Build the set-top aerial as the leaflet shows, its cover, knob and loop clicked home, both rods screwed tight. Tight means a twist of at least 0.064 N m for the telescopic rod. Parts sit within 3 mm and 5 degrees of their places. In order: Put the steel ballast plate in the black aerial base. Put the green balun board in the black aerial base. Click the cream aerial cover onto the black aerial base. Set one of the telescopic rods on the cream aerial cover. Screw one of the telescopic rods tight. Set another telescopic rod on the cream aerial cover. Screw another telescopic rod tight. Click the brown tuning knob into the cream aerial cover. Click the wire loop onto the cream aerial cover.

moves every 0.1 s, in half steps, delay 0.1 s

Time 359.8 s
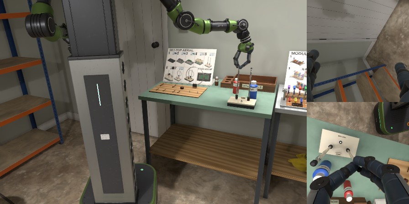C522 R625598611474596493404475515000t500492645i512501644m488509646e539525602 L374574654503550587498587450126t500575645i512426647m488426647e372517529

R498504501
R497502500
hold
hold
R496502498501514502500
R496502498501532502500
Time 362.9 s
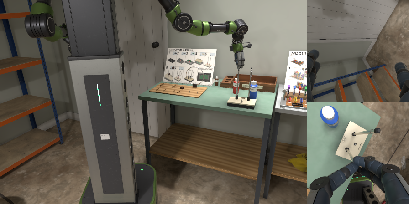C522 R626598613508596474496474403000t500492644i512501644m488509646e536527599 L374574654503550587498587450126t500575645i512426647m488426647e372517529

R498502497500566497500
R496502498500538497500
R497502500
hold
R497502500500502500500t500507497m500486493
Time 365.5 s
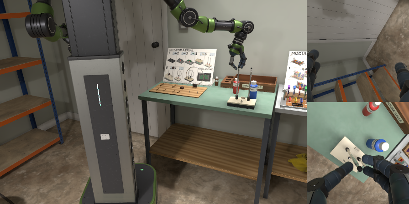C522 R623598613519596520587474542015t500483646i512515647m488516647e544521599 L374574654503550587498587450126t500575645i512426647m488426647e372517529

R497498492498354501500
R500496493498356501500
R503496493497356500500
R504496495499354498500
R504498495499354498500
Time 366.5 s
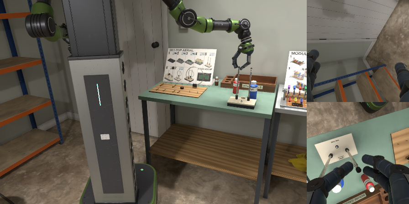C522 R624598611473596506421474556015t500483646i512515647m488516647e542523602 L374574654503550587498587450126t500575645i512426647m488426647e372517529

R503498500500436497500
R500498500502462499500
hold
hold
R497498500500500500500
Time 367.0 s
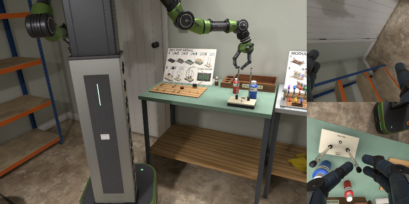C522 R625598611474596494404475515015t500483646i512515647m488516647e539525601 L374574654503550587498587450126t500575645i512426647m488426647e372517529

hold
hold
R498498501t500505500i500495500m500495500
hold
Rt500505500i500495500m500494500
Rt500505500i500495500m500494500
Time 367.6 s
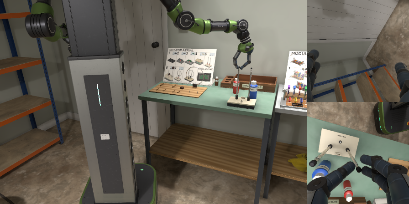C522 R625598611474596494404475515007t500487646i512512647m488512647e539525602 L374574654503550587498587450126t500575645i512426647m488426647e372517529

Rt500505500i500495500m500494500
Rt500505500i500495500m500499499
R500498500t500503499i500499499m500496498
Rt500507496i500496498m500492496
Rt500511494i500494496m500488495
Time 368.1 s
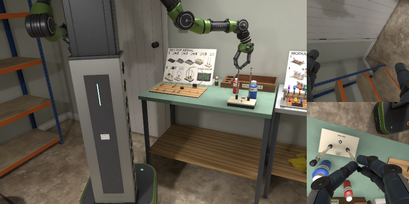C522 R625598611474596494404475515000t500491646i512506646m488511647e539525602 L374574654503550587498587450126t500575645i512426647m488426647e372517529

Rt500512494i500493497m500486495
R497498500499508498500m500486494
R496498498499520498500t500510495
R494500499500544500500m500486494
R493500497500568500500
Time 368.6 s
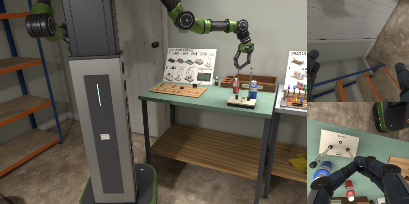C522 R625598611474596495406475522000t500493645i512502644m488510647e539525602 L374574654503550587498587450126t500575645i512426647m488426647e372517529

R493500497500596500500
R490500497500618500500
R489500498498634501500
R488500501498642501500
R490500503498646501500
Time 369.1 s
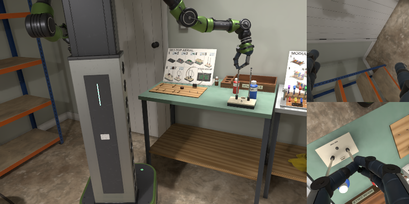C522 R624598611477596515446475581000t500493644i512502644m488510647e543521602 L374574654503550587498587450126t500575645i512426647m488426647e372517529

R491500504498646501500
R491500504500646500500
R492500506500646500500
R493500507500646500500
R496500508500646503500
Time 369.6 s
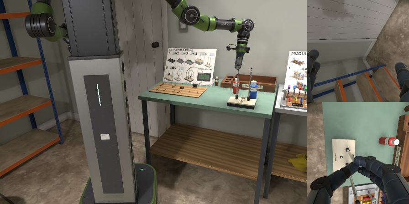C522 R623598612503596527544474586000t500493644i512502644m488510647e546519601 L374574654503550587498587450126t500575645i512426647m488426647e372517529

R499500508501646502500
R499500508501646502500
R501500509501646502500
R503500508503646500500
R505500507503646500500
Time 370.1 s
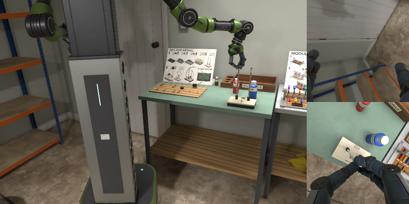C522 R624598614525596511597475505000t500493644i512502644m488510647e543522599 L374574654503550587498587450126t500575645i512426647m488426647e372517529

R505500504503646500500
R507500503503646500500
R506500501502646499500
R507500500503646498500t500509496m500485493
R506500498502646496500
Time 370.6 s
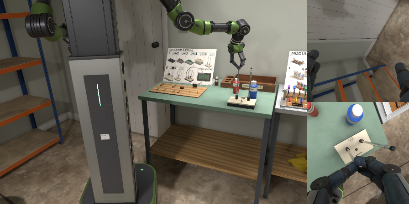C522 R625599614521596484553475419000t500493644i512502644m488510647e538526598 L374574654503550587498587450126t500575645i512426647m488426647e372517529

R506500498502640496500
R505500497500626497500
R503500498502604496500
R502500496502578496500
R500500497500550497500
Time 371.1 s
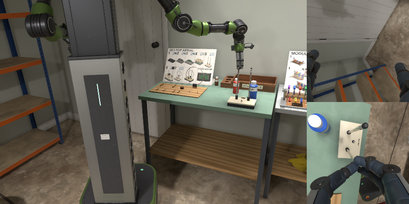C522 R626599613501596473468474409000t500493644i512502644m488510647e535528599 L374574654503550587498587450126t500575645i512426647m488426647e372517529

R499498498500526497500
hold
hold
hold
Rt500507498m500489496
R497500500500498500500t500502499i500499500m500496499
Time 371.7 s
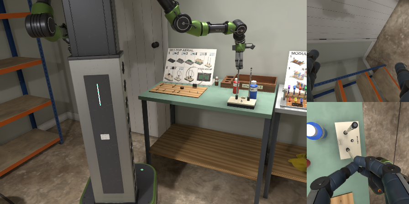C522 R626599613497596474453475415000t500493644i512502644m488510647e535528599 L374574654503550587498587450126t500575645i512426647m488426647e372517529

R498500501500486500500t500499500i500501500m500501500
R497500502500468500500t500498500i500502500m500502500
R497500502500440500500t500497500i500504500m500503500
R495498503499416498500t500496499i500505500m500504499
R495496503500390500500t500493500i500509501m500505499
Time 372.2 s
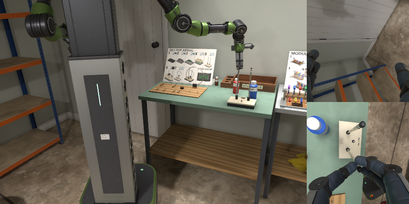C522 R626599613503596473473475407001t500490645i512504644m488512647e535528599 L374574654503550587498587450126t500575645i512426647m488426647e372517529

R492496503500372500500i500509502m500503500
R491496504500360500500i500508502
R490498503501356502500
R488498501501354502500i500503501
R490498500501354502500
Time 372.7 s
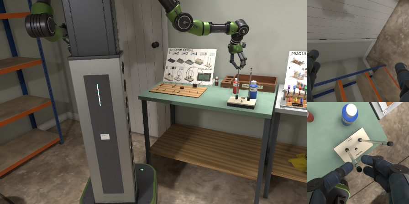C522 R625599614524596486559474423015t500483645i512514646m488516647e537527598 L374574654503550587498587450126t500575645i512426647m488426647e372517529

R492496499501354502500
R490496497501356502500
R491496494500356503500
R491498494498356501500
R493496493498354501500
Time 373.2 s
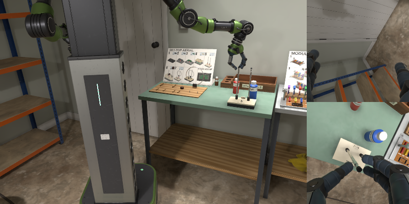C522 R624598613524596514596474513015t500483645i512515647m488516647e543522598 L374574654503550587498587450126t500575645i512426647m488426647e372517529

R495496493498354501500
R497496492498354501500
R499498491498354501500
R501498492500354500500
R503498493498354501500
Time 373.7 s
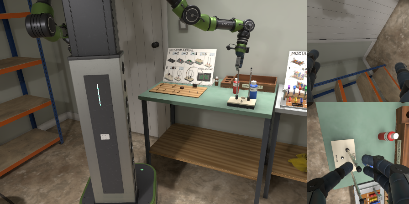C522 R623598612500596528537474590015t500483645i512515647m488516647e547518600 L374574654503550587498587450126t500575645i512426647m488426647e372517529

R504498495499356498500
R504496495499356498500
R505498497499356498500
R506496498499356498500
R504498499499368498500
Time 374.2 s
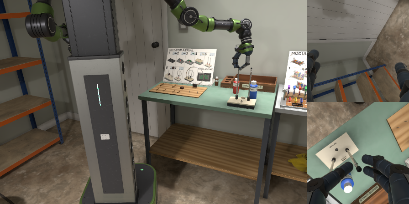C522 R624598611476596514441474576015t500483645i512515647m488516647e545520602 L374574654503550587498587450126t500575645i512426647m488426647e372517529

R504498499499386498500
R503498500500412497500
R503498500500436497500
R500498500500462497500
hold
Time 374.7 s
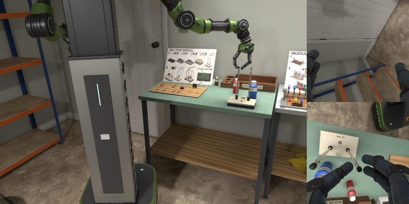C522 R625598611474596494405475519015t500483645i512515647m488516647e540524602 L374574654503550587498587450126t500575645i512426647m488426647e372517529

hold
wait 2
R498496501501502502500t500504500i500495500m500494499
hold
R498496501501500502500i500495500m500494500
Rt500504501i500495500m500495500
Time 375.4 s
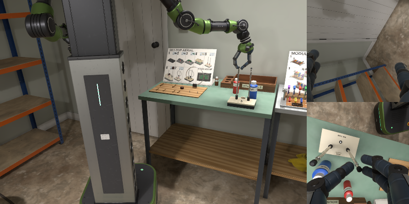C522 R625598611474596494404475515009t500486645i512512647m488512647e539525602 L374574654503550587498587450126t500575645i512426647m488426647e372517529

Rt500504501i500495500m500499500
Rt500504500i500495500m500501499
Rt500506500i500495500
Rt500504498i500498499m500494498
Rt500508496i500495497m500489497
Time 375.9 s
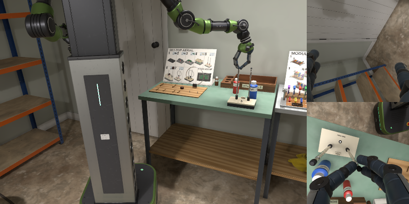C522 R625598611473596494404475515001t500490646i512506647m488512647e539525602 L374574654503550587498587450126t500575645i512426647m488426647e372517529

Rt500509495i500494496m500487496
R496498498500508500500t500505497i500498498m500492497
R496498498500522500500t500504498i500500501
R496500498500544500500i500501501m500493498
R495500496500568500500
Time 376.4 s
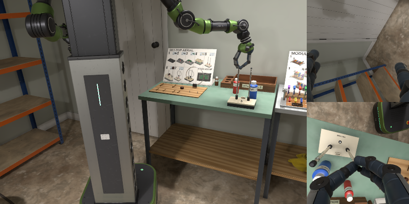C522 R625598611473596495405474519000t500491645i512502644m488510647e539524602 L374574654503550587498587450126t500575645i512426647m488426647e372517529

R492500496500594500500
R490500497500618500500
R489500498500634500500
R488500501500644500500
R488500501498646501500m500493497
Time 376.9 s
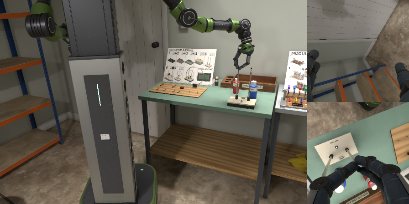C522 R624598611476596514438474574000t500491645i512503645m488510647e543521602 L374574654503550587498587450126t500575645i512426647m488426647e372517529

R491500504498646501500t500506498i500499499m500492497
R491500504498646501500t500507497i500498498m500491496
R492500506498646501500t500508497i500497499m500490496
R493500507498646501500t500509496i500496498m500489495
R496500508501646502500t500510496m500488495
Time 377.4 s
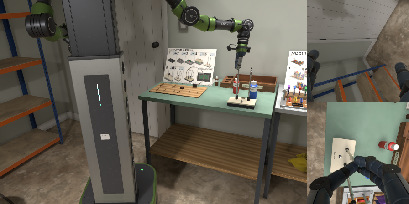C522 R623598612500596528534474590000t500492645i512502644m488510647e546519601 L374574654503550587498587450126t500575645i512426647m488426647e372517529

R499500508501646502500i500496498m500487495
R499500508501646502500i500496498
R500500507501646502500m500487494
R503500508501646502500
R505500507501646502500
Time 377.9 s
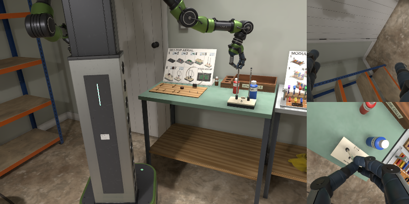C522 R623598614524596513595474515000t500493644i512501644m488510647e543522599 L374574654503550587498587450126t500575645i512426647m488426647e372517529

R506498505502646499500
R507498503502646499500
R506500501502646499500
R507500500502646499500
R506500498502646499500
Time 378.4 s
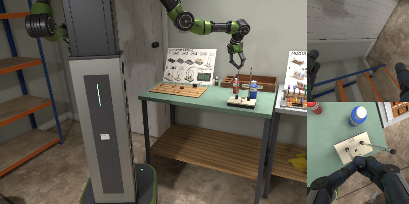C522 R625598614524596486560474425000t500493645i512501644m488510647e538526598 L374574654503550587498587450126t500575645i512426647m488426647e372517529

R505500497502638499500
R504500495502626499500
R502500496502602499500
R500500497500578497500
R499500498500550497500
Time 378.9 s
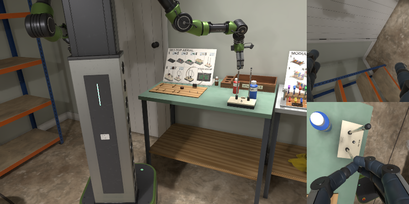C522 R626599613502596473473474407000t500493645i512501644m488510647e536527599 L374574654503550587498587450126t500575645i512426647m488426647e372517529

hold
hold
hold
R497500500500500500500
hold
Rt500507498i500497499m500489496
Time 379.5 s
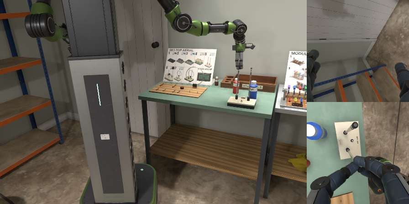C522 R626599613497596473453475415000t500493644i512501644m488510647e535528599 L374574654503550587498587450126t500575645i512426647m488426647e372517529

Rt500502499i500499500m500496499
R497498500500496500500t500499500i500501500m500501500
R497500500500484500500t500498500i500502500m500502500
R497500502500468500500t500497500i500504500m500503500
R495498503500440500500t500496500i500505500m500504500
R495496503500414500500t500493500i500510501m500505499
R492496503500388500500i500510501m500503499
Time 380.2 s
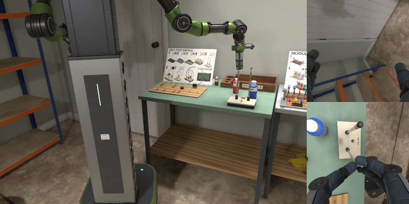C522 R626599613501596473467475409003t500489645i512505644m488513647e535528599 L374574654503550587498587450126t500575645i512426647m488426647e372517529

R492496503500370500500i500508502
R491498504500360500500
R490498503500356500500m500499500
R488498501501356502500i500501500
R490496500501356502500i500501500
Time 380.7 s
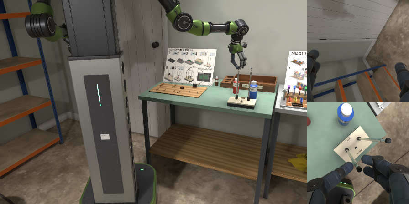C522 R625599614523596483551474418015t500483645i512514646m488516646e537527598 L374574654503550587498587450126t500575645i512426647m488426647e372517529

R492496499501356502500
R490498497500354503500
R491498494498354501500
R491498494498354501500
R493496493498356501500
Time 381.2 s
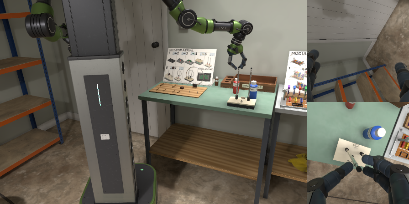C522 R624599614526596511596474503015t500483645i512515646m488515646e542522598 L374574654503550587498587450126t500575645i512426647m488426647e372517529

R494496492498356501500
R497496492498354501500
R499498491498354501500
R501498492498354501500
R503496493498354501500
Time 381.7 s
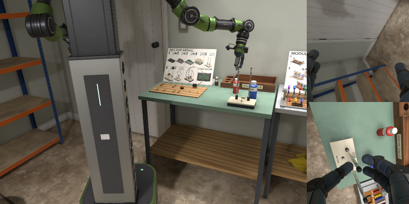C522 R623598612503596528546474585015t500483645i512515646m488515646e546519600 L374574654503550587498587450126t500575645i512426647m488426647e372517529

R504496495499354498500
R505496497499354498500
R505498497499356498500
R506498498499358498500
R504498499499370498500
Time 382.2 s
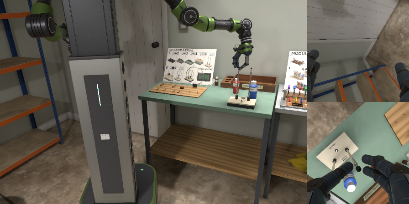C522 R624598611477596517449474582015t500483645i512515646m488515646e544521602 L374574654503550587498587450126t500575645i512426647m488426647e372517529

R506498501499386498500
R503498500499412498500
R503498500500436497500
R500498500502462499500
hold
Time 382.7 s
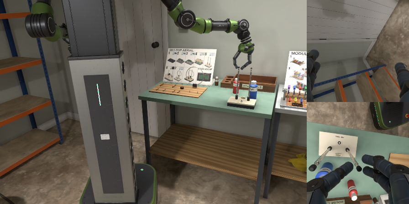C522 R625598611473596496406475522015t500483645i512515646m488515646e540524602 L374574654503550587498587450126t500575645i512426647m488426647e372517529

hold
hold
hold
R499496498499500498500t500503500i500497500m500496500
Rt500504500i500496500
Rm500495500
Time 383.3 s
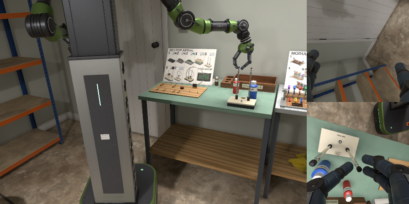C522 R625598611473596494404474515014t500484645i512515646m488515646e539525602 L374574654503550587498587450126t500575645i512426647m488426647e372517529

Rt500504500i500496500m500495500
Rt500504500i500496500m500499500
Rt500504500i500496500m500501499
Rt500504500i500496500m500501499
Rt500504500i500496500
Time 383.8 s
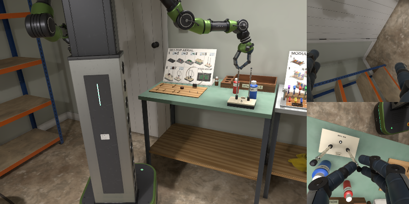C522 R625598611474596493404475515003t500490645i512509646m488512647e539525602 L374574654503550587498587450126t500575645i512426647m488426647e372517529

R497498500t500501500i500499500m500498500
Rt500504497i500497498m500494498
R497498500500508500500t500506496i500496497m500491497
R496500498500522500500m500492497
R496500498500544500500t500507497i500496498m500492497
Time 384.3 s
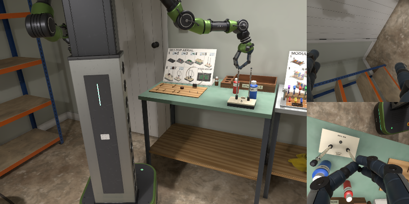C522 R625598611474596494404475516000t500493644i512505645m488512646e539525602 L374574654503550587498587450126t500575645i512426647m488426647e372517529

R493500497500568500500i500497499
R492500499500596500500
R489502498500618500500
R490500500499634498500t500505499i500499500
R488500501497642500500t500506498i500498500m500492497
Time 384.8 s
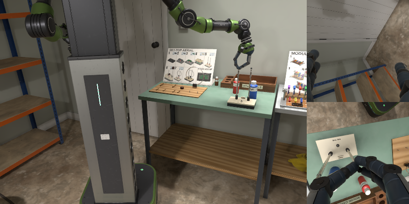C522 R624598611474596508425474561000t500493644i512503644m488511646e542522602 L374574654503550587498587450126t500575645i512426647m488426647e372517529

R490500503498646501500t500508497i500497499m500491497
R491500504498646501500t500509496i500495498m500490496
R492500506498646501500m500489496
R492500506500646503500t500509496
R495500506501646502500
